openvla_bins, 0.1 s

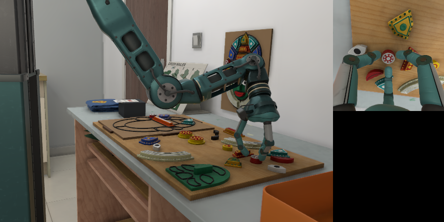R 252 115 834, -3 98 18, -21 -19 96, 39, tips 0 -28 153, 24 14 153, -24 14 153. Base. Camera 302, 3 -98 -18

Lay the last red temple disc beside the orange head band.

128 130 128 128 126 128 61 128 130 128 125 126 128 131 126 128 128 128 128
